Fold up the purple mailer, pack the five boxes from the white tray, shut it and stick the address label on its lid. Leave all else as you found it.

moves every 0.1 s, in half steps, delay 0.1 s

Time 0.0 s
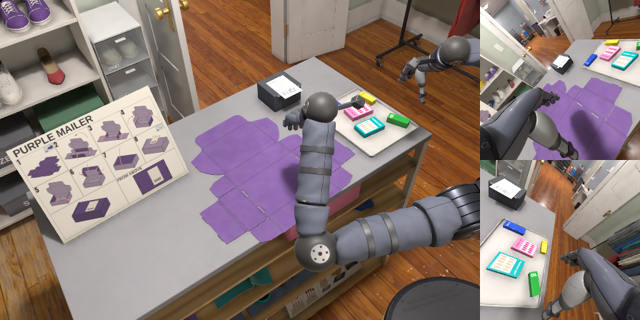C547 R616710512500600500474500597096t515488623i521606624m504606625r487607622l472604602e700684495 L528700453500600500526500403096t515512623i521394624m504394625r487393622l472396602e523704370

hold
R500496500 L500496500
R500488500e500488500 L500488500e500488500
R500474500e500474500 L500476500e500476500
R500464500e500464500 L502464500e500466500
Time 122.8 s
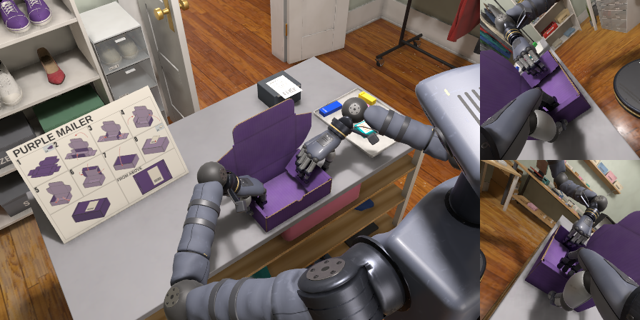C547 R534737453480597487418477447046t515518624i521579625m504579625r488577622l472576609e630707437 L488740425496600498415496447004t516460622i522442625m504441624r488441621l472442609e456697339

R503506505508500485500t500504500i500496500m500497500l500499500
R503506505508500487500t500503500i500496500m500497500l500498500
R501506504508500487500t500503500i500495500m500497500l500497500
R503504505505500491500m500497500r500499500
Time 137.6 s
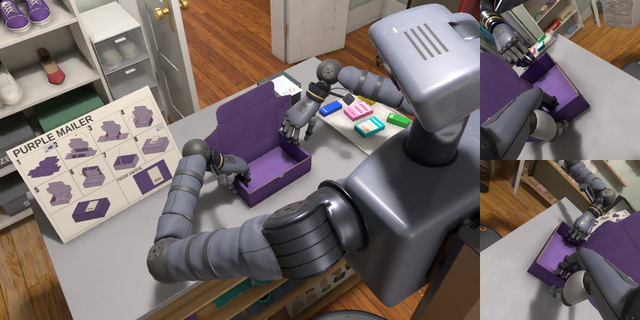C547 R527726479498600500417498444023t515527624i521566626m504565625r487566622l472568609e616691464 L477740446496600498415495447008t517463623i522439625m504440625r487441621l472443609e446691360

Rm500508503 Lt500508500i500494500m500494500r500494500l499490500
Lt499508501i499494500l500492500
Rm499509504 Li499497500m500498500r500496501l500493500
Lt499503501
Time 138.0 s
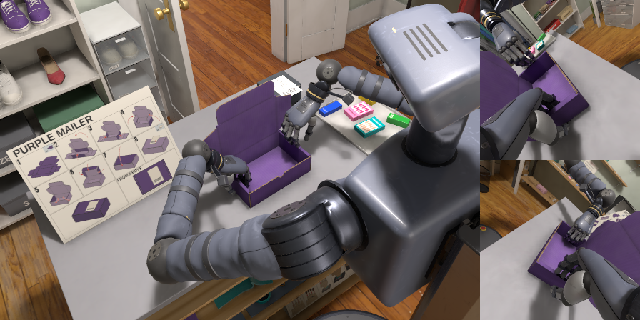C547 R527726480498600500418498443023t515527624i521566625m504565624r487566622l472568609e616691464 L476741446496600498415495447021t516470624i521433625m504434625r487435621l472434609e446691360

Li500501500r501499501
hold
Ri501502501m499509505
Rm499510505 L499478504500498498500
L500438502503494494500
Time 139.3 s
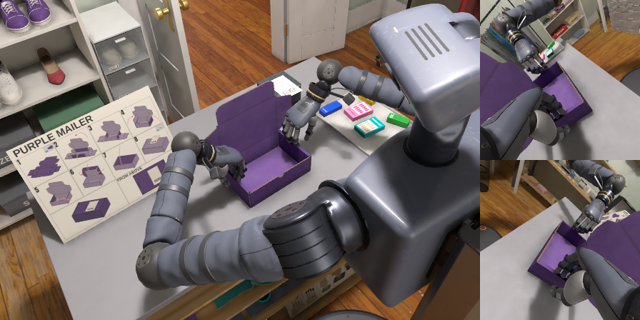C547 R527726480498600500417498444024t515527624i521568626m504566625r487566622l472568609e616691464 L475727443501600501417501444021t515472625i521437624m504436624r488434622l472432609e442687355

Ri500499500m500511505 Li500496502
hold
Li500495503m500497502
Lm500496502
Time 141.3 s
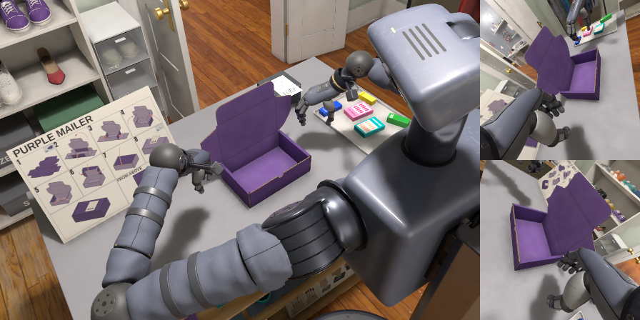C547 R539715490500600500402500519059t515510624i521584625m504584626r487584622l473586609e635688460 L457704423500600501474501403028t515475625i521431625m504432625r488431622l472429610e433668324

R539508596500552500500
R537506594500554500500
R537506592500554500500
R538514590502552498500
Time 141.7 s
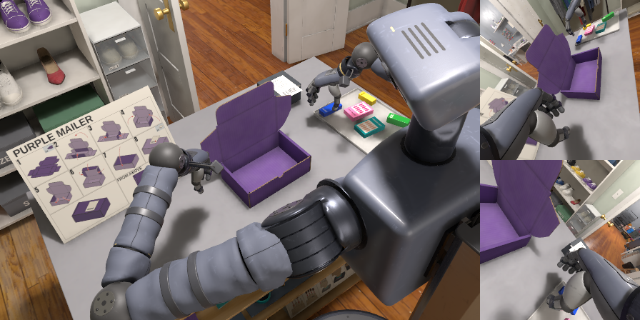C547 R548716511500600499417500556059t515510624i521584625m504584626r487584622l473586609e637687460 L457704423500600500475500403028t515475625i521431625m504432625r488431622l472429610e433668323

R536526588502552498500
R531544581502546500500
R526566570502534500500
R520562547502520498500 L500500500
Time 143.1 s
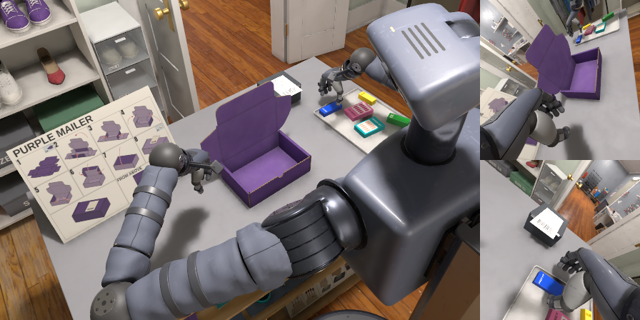C547 R558730534500600500447500585059t515510624i521584625m504584626r487584622l473586609e631690461 L457704423500600500475500403028t515475625i521431625m504432625r488431622l472429610e433668323

hold
R502530498t500505500i500495500m500495500r500495500l500495500
R504558499e501512490
R502554498i500495500m500495500r500495500l500496500
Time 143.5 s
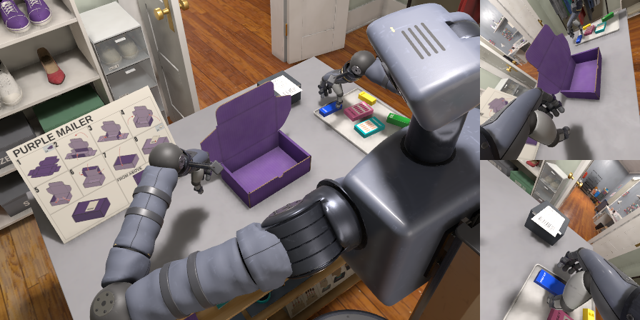C547 R558735533500600499447501585054t515512624i521581625m504582626r487582622l473583609e631691460 L457704423500600500475500403028t515475625i521431625m504432625r488431622l472429610e433668323

R502534498t500504500i500496500m500495500r500496500l500497500
R505520491t500502500i500499500m500499500l500497500
R508510485t500508499i500496499m500498499
R508508489t501511498i500493499m500497499r500495500l500495500
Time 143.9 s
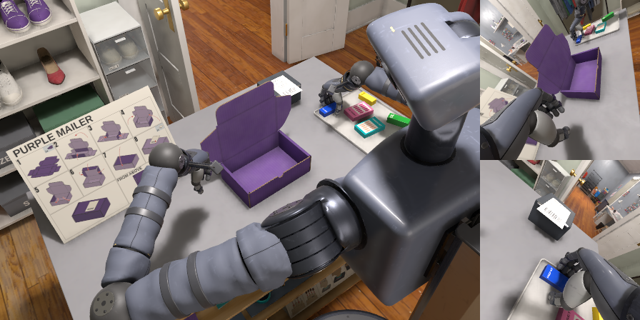C547 R558741532500600500447500585047t515516624i521580625m504577625r487577622l473579609e631693458 L457704423500600500475500403028t515475625i521431625m504432625r488431622l472429610e433668323

Rt501511498
Rt501507499i499493500m500498500
Rt499492501i500500501m500502501r500503500l500503500
hold
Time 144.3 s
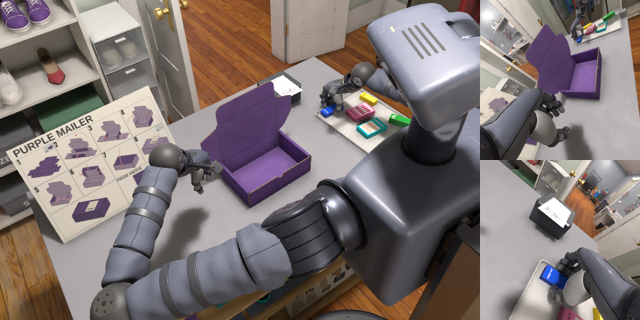C547 R559741532499600500447499585032t516527623i521575625m504574624r487573622l473575609e632693458 L457704423500600500475500403028t515475625i521431625m504432625r488431622l472429610e433668323

Rt499499501i500501500m500497501r500494500l500496500
Rt500503501r500494500l500496500
Rm500495500r500494499l500496500
Rt500504500m500495500r500494499l500496500
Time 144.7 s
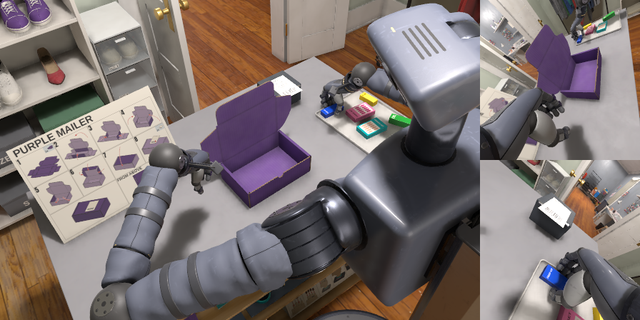C547 R559741531499600500447499585036t515523624i521576625m504571625r487570622l473573609e632693458 L457704423500600500475500403028t515475625i521431625m504432625r488431622l472429610e433668323

Rt500504500m500495500r500494500
Rt500504500m500495500l500495500
Rt500499500m500495500l500495500
Rt500505499i500497500m500499499r500502500l500499500
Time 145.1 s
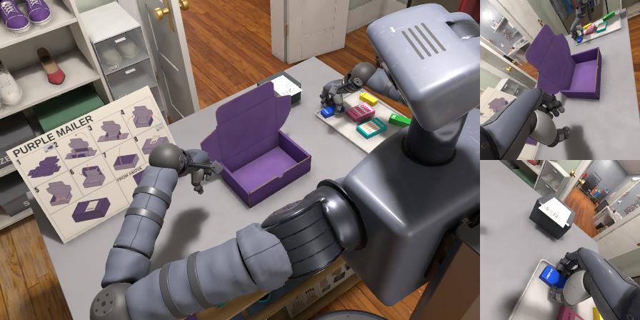C547 R559741531499600500447499585031t515525625i521577625m504567626r487565622l473568609e632693458 L457704423500600500475500403028t515475625i521431625m504432625r488431622l472429610e433668323

Rt501513497i500494500m500498499
Rt501519495i500491499m500497498
Rt500515496m500494498
Rt499513496i499490498m501489496r501496499l499499500
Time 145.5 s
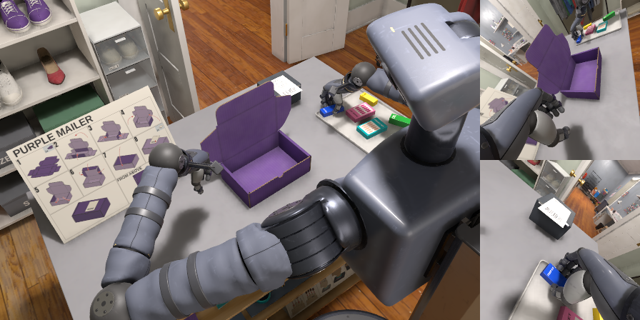C547 R559741532499600500447499585027t516531624i521575625m504569626r487567622l473568609e632693458 L457704423500600500475500403028t515475625i521431625m504432625r488431622l472429610e433668323

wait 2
Rm500490497r500497499
hold
R502500498
R504482499
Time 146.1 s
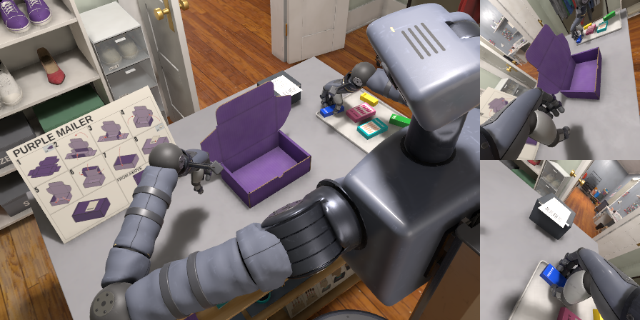C547 R559741532499600500447499585026t516530624i521574625m504568626r488565622l472567609e632693458 L457704423500600500475500403028t515475625i521431625m504432625r488431622l472429610e433668323

R502462498
R500452500i500496500
R500460500
R500478500
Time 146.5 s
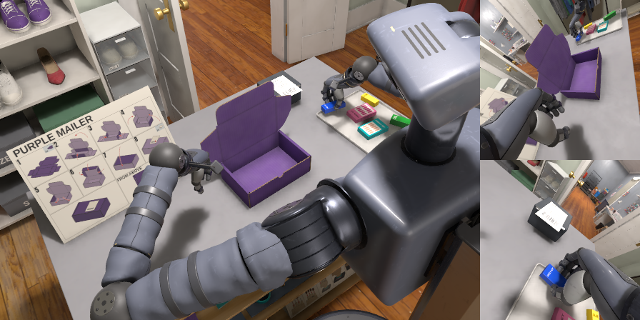C547 R559735531500600500447500585025t516529624i520571625m504567626r488565621l472567609e633691459 L457704423500600500474500403028t515475625i521431625m504432625r488431622l472429610e433668323

R500494500
hold
hold
R490468482500498500500
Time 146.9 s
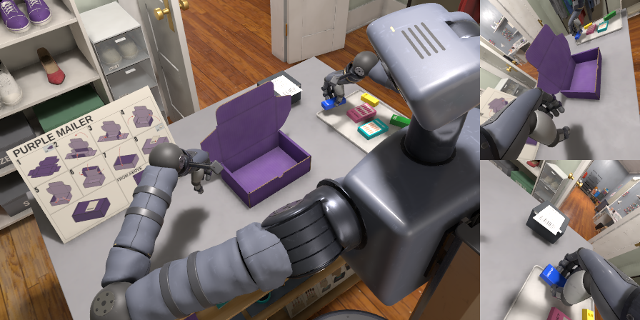C547 R559732531500600500447500585025t516529624i521571625m504567626r488565621l472567609e634690459 L457704423500600500475500403028t515475625i521431625m504432625r488431622l472429610e433668323

R479442463500492500500
R473454450500476500500t498514496r500499500
R468480443500458500500
R468492443500450500500
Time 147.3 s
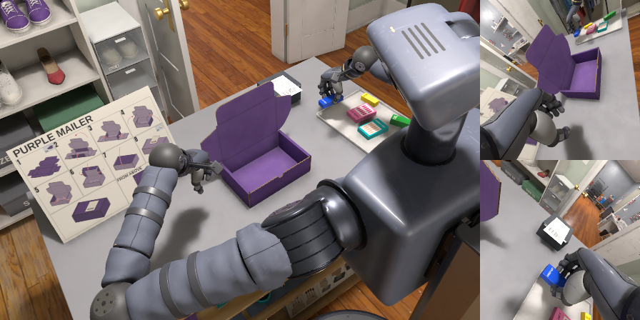C547 R555723523500600500437500577025t516529624i521571625m504567626r487565622l472567609e635689460 L457704423500600500475500403028t515475625i521431625m504432625r488431622l472429610e433668323

R468494443500448500500
R466494441498448500500
R466494441498448502500
R466492441498450502500
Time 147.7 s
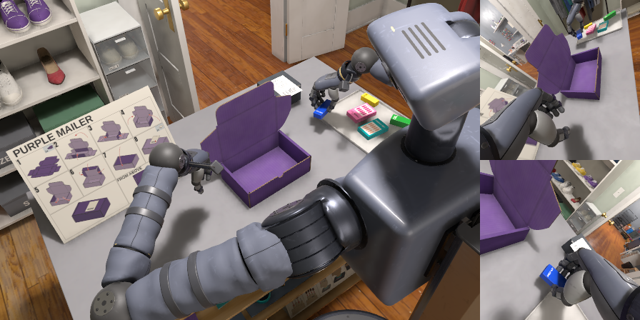C547 R547722510500600500412500547025t516529624i521571625m504567626r487565622l472567609e636688460 L457704423500600500475500403028t515475625i521431625m504432625r488431622l472429610e433668323

R466494441500450500500
R466494441500448500500
R466494441498448500500
R466494443498450500500
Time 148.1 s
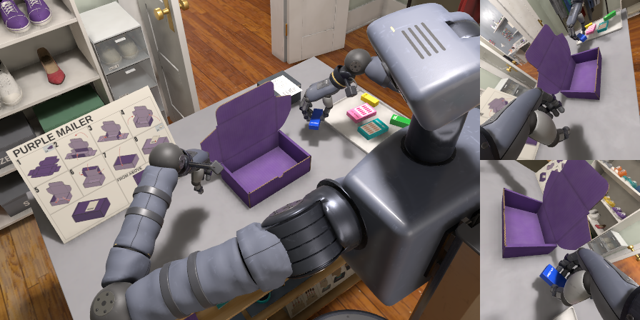C547 R540720497500600500400500509025t516529624i521571625m504567626r487565622l472567609e633688461 L457704423500600500475500403028t515475625i521431625m504432625r488431622l472429610e433668323

R461496444500450500500
R457496449500450500500
R452498453498450500500
R447498458498450500500
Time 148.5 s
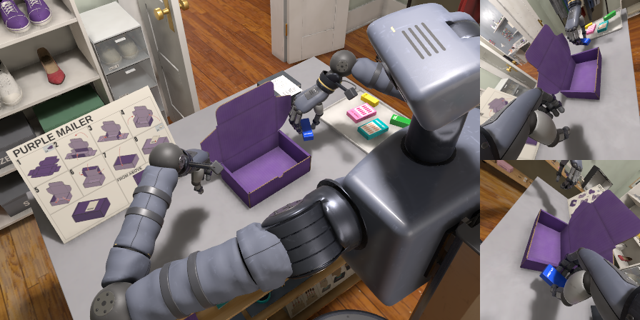C547 R531719485500600500404500471025t516529624i521571625m504567626r487565622l472567609e625688464 L457704423500600500475500403028t515475625i521431625m504432625r488431622l472429610e433668323

R445500460500450500500
R441502459500452500500
R437502457500460500500t497514496i501496499
R428500451500476500500
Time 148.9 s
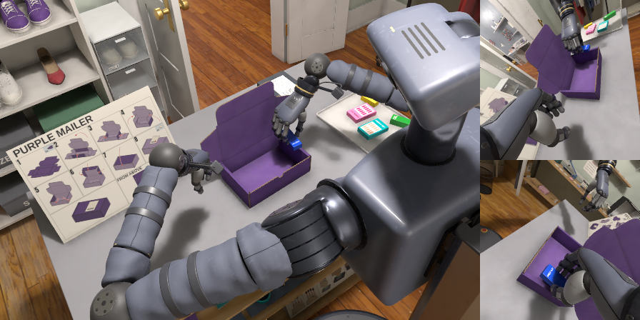C547 R518720476500600500421500438025t516529624i521571625m504567626r487565622l472567609e608688466 L457704423500600500475500403028t515475625i521431625m504432625r488431622l472429610e433668323

R421500444
R417502442
R417504442
R425524447e440504479
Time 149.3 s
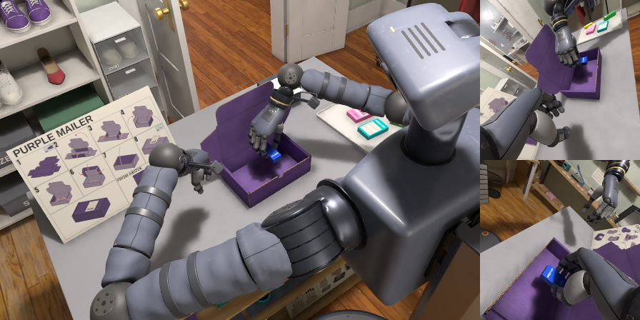C547 R500720464501600500426501433025t514529624i521570625m504567626r487566622l472567609e592688464 L457704423500600500475500403028t515475625i521431625m504432625r488431622l472429610e433668323

R437548457500500502500e453510475
R465576475
R489590492
R502572500
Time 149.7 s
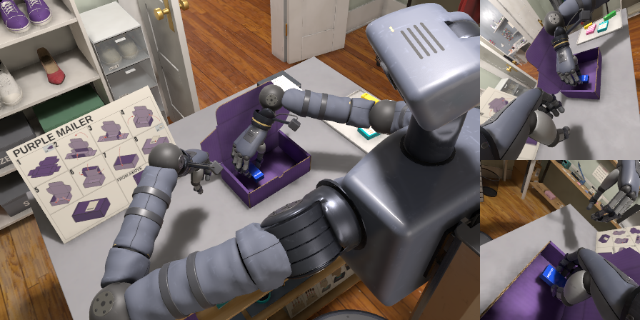C547 R489733456501600500426500433025t514529624i521570625m504567626r487566622l472567609e581690459 L457704423500600500475500403028t515475625i521431625m504432625r488431622l472429610e433668323

R504540501
R500516500
Rt500514496m501490496r500497499
hold
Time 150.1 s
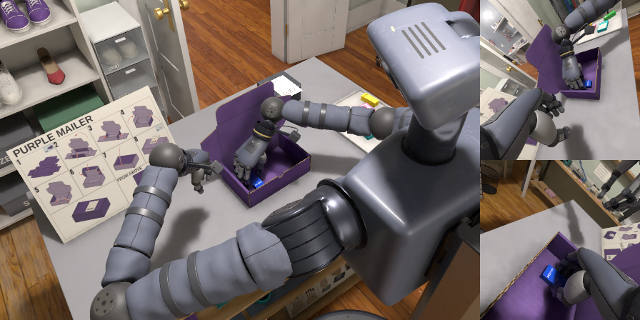C547 R489741456500600500426500433025t514529624i521570625m504567626r487566622l472567609e581694456 L457704423500600500474500403028t515475625i521431625m504432625r488431622l472429610e433668323

hold
Rt499511497i500498499m500493497r500498500
Rt499504499i500499500m500498499r500499500
Rt500499500i500501500m500501500r500501500l500501500
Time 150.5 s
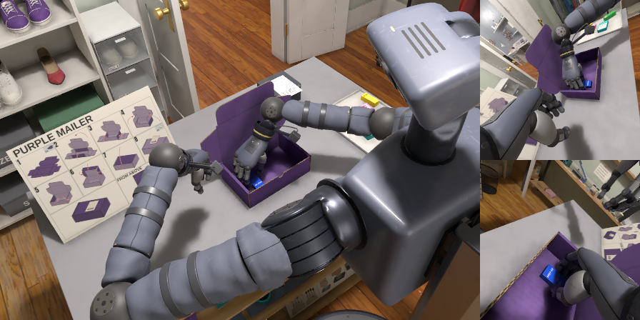C547 R489741456500600500426500433025t515529624i522571625m504567626r487565622l472567609e581694456 L457704423500600500475500403028t515475625i521431625m504432625r488431622l472429610e433668323

Rt500498500i500502500m500502500r500503500l500503500
Rt500497500i500503500m500503500r500504500l500504500
Rt500497500i500504500m500503500r500504500l500504500
Ri500501500
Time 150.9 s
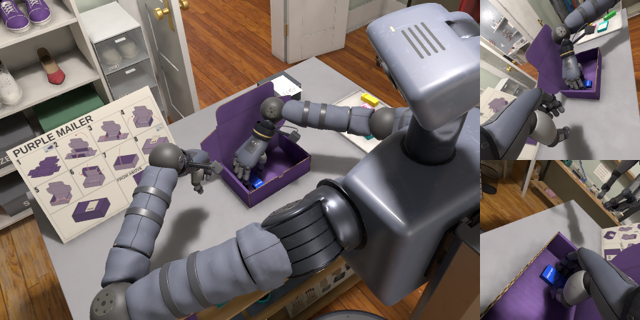C547 R489741456500600500426500433031t515526624i522573625m504570626r487569622l472570609e581694456 L457704423500600500475500403028t515475625i521431625m504432625r488431622l472429610e433668323

Rt500496500i500499500m500502500r500504500l500505500
Ri500498500
hold
hold
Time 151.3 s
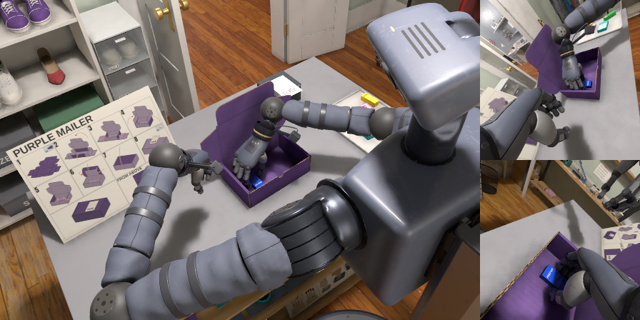C547 R489741456500600500426500433036t515521624i522573625m504573626r487573622l472576609e581694456 L457704423500600500475500403028t515475625i521431625m504432625r488431622l472429610e433668323

hold
R500458500
R500422500
R500440500
hold
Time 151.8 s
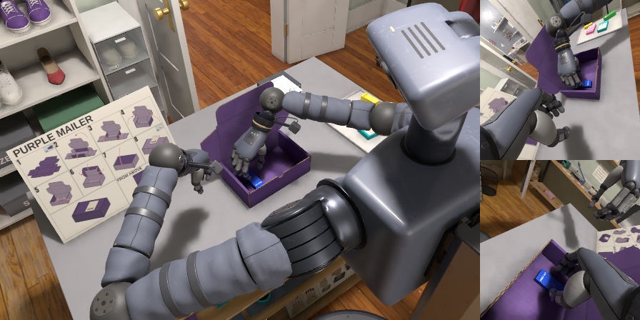C547 R489731456500600500426500433037t515521624i522573625m504573626r487573622l472576609e581691458 L457704423500600500475500403028t515475625i521431625m504432625r488431622l472429610e433668323

hold
R500500500
R504494503t500495500i499504500m500504499r500504500l500504500
R518470513t500490500i499509500m500509499r500509500l500509500
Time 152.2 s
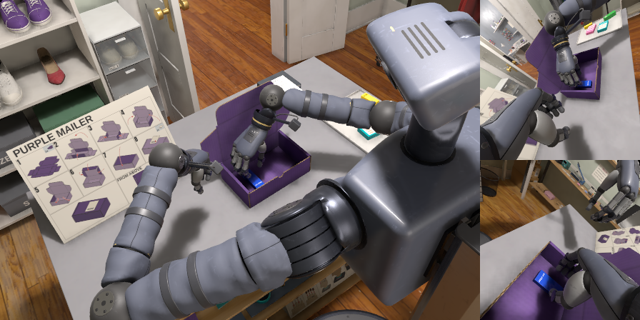C547 R489730456500600500426500433037t515521624i522573625m504573626r487574622l472576609e581691459 L457704423500600500475500403028t515475625i521431625m504432625r488431622l472429610e433668323

R539448526i500508501m500508500
R561460539t500495500
R578484549 L502498500
R583496554
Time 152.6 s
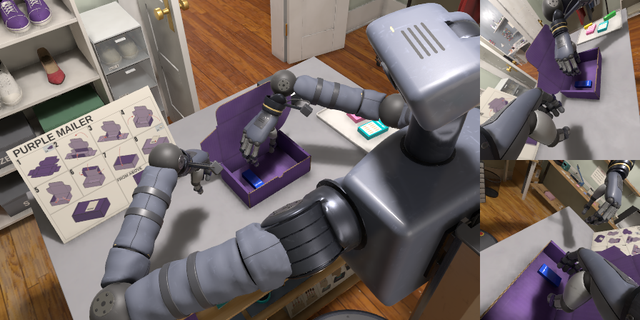C547 R499722463500600500426500433054t515512624i521582626m504581625r487582622l472585609e588689462 L457704423500600500474500403028t515475625i521431625m504432625r488431622l472429610e433668323

R581496554
R581498554e568490516
R583498554
R583496554
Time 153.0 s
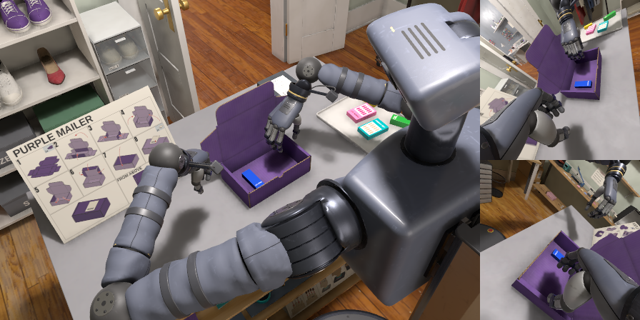C547 R518721475500600500426500433055t515512624i521581626m504581625r487582622l472585609e603688466 L457704423500600500474500403028t515475625i521431625m504432625r488431622l472429610e433668323

R584498552
R589500545
R592502533
R595504530
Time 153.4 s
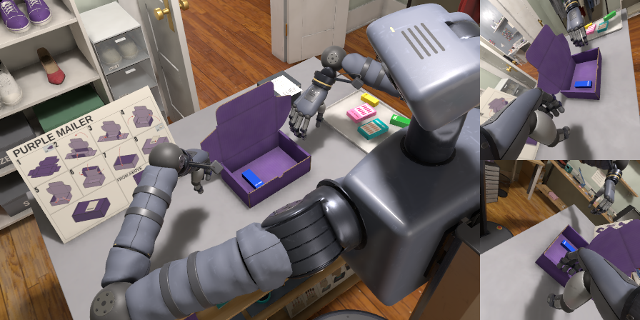C547 R537721485500600500426500433055t515512624i521581626m504581625r487582622l472585609e618686467 L457704423500600500475500403028t515475625i521431625m504432625r488431622l472429610e433668323

R595502530500496498500
R595504530500494498500
R595504530498494500500
R596504532498496500500
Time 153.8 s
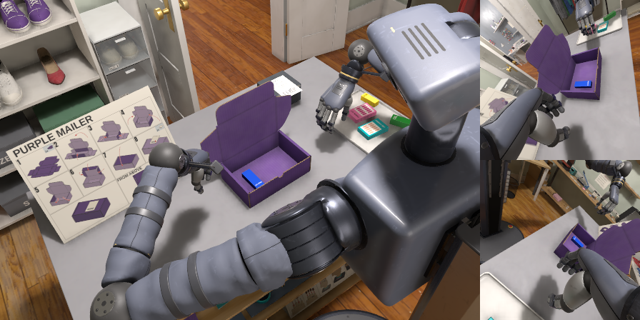C547 R558722492500600500428500431055t515512624i521581626m504581625r487582622l472585609e633683464 L457704423500600500475500403028t515475625i521431625m504432625r488431622l472429610e433668323

R597504530500494498500
R595502530500494498500e548474489
R595504530500494500500e544472490
R595504530500494500500
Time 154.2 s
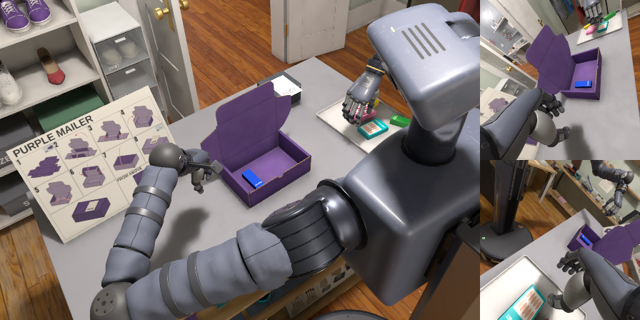C547 R579722498500600500431500428055t515512624i521581626m504581625r487582622l472585609e644679461 L457704423500600500475500403028t515475625i521431625m504432625r488431622l472429610e433668323

R595504530500494500500
R595508530500494498500
R593514529
R593520529500498498500
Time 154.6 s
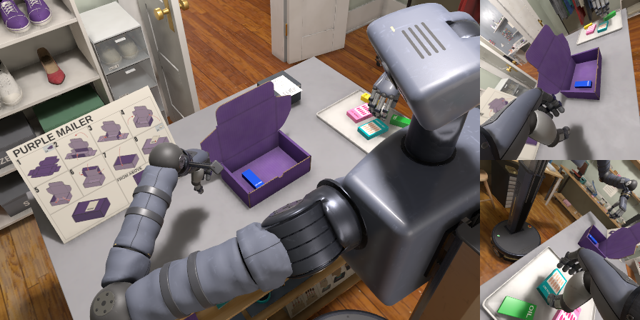C547 R600724505500600500434500425055t515512624i521581626m504581625r487582622l472585609e652674459 L457704423500600500475500403028t515475625i521431625m504432625r488431622l472429610e433668323

R585524526500498500500
R550518515
R515506506
R500500500
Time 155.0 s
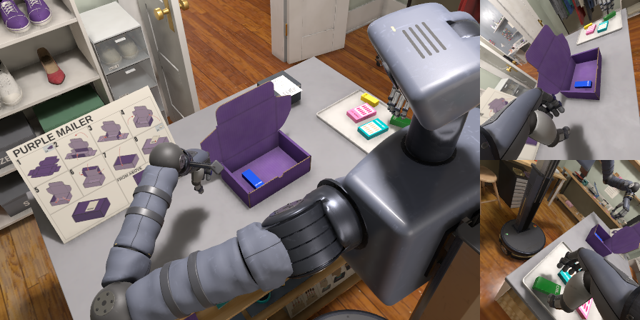C547 R615728509499600500435499424055t515512624i521581626m504581625r487582622l472585609e654673458 L458704423500600500475500403028t515475625i521431625m504432625r488431622l472429610e433668323

hold
R500506500500498498500
R505536507500488500500
R508566511500480500500
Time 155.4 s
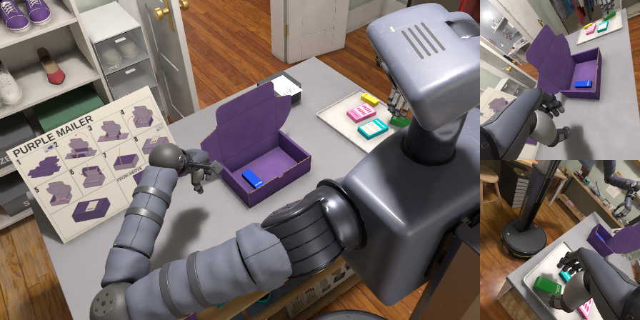C547 R615729509500600500436500423055t515512624i521581626m504581625r487582622l472585609e654673458 L457704423500600500475500403028t515475625i521431625m504432625r488431622l472429610e433668323

R507560509
R502536502500496500500
R502514498
R500504498
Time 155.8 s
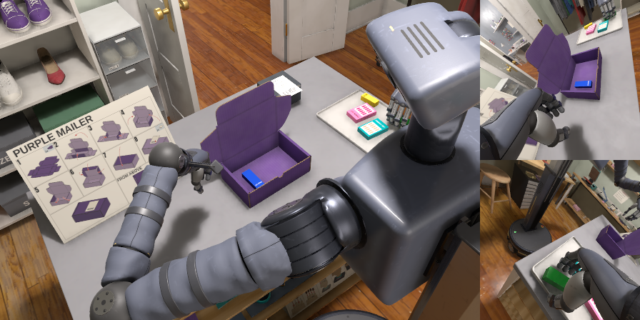C547 R616740511500600500442500418055t515512624i521581626m504581625r487582622l472585609e647677460 L457704423500600500475500403028t515475625i521431625m504432625r488431622l472429610e433668323

hold
hold
Rt500506500i500496500m500496500r500496500l500497500
Ri500495500m500495500r501495500l500496500
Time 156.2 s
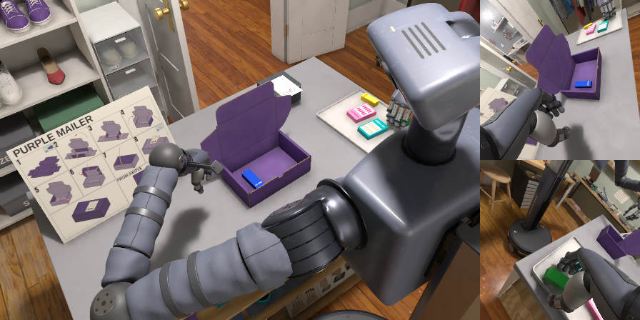C547 R616741511500600500442500418054t515512624i521581626m504581625r487582622l472585609e647677460 L457704423500600500475500403028t515475625i521431625m504432625r488431622l472429610e433668323

Rt500506500i500495500m500495500r500495500l500496500
Rt500504500i500494500m500495500r500494500l500496500
Rt500504500i500494500m500495500r500494500l500496500
Ri500494500m500495500r500494500l500496500
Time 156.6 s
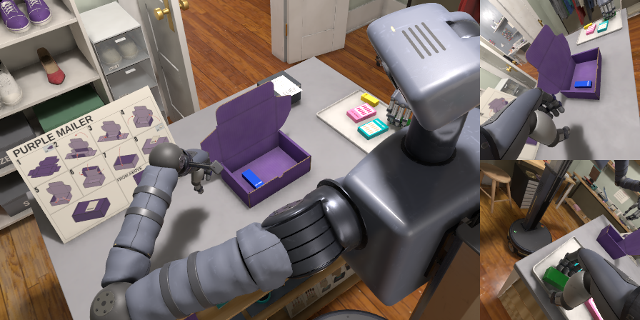C547 R616740511500600500442500418041t515519624i521574626m504575625r487575622l472579609e647677460 L457704423500600500475500403028t515475625i521431625m504432625r488431622l472429610e433668323

Rt500504500i500494500m500495500r500494500l500496500
Rt500504500i500494500m500495500r500494500l500496500
Rt500504500i500493500m500495500r500494500l500496500
Rt500504500i500493500m500495500r500494499l500496500
